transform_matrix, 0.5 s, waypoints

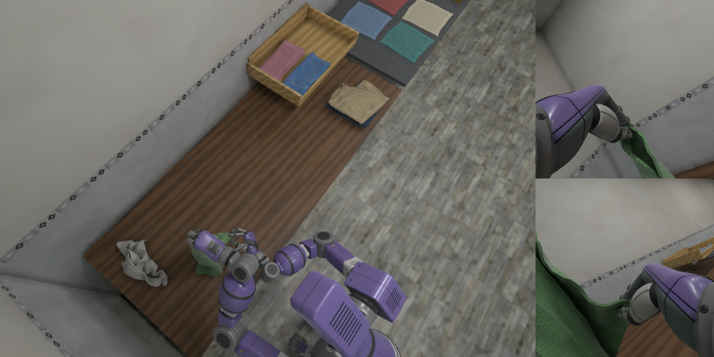R 619 -32 265, 90 34 -26, 43 -80 42, 0, tips 13 37 124, 22 48 125, 3 50 126, -13 47 122. L 663 67 493, 74 12 -66, -66 -11 -75, 0, tips 14 -39 125, 22 -49 125, 6 -49 125, -12 -46 122. Base. Camera 312 140 1583, 24 -33 -91, -79 -62 2
right matrix: 0.066 0.427 0.902 0.619 0.491 -0.801 0.343 -0.032 0.869 0.420 -0.262 0.265; gripper: 0.000; thumb: 0.013 0.037 0.124; index: 0.022 0.048 0.125; middle: 0.003 0.050 0.126; ring: -0.013 0.047 0.122
left matrix: 0.159 -0.656 0.738 0.663 -0.987 -0.105 0.119 0.067 0.000 -0.747 -0.664 0.493; gripper: 0.000; thumb: 0.014 -0.039 0.125; index: 0.022 -0.049 0.125; middle: 0.006 -0.049 0.125; ring: -0.012 -0.046 0.122
base: 0.000 0.000 0.000

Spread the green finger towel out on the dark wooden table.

right matrix: 0.001 0.529 0.848 0.626 0.689 -0.615 0.383 -0.067 0.724 0.584 -0.366 0.301; thumb: 0.019 0.069 0.109; index: 0.018 0.030 0.115; middle: 0.005 0.040 0.121
left matrix: 0.042 -0.674 0.737 0.667 -0.999 -0.028 0.032 0.084 -0.001 -0.738 -0.675 0.490; thumb: 0.019 -0.074 0.108; index: 0.019 -0.030 0.116; middle: 0.005 -0.039 0.120; ring: -0.012 -0.047 0.122
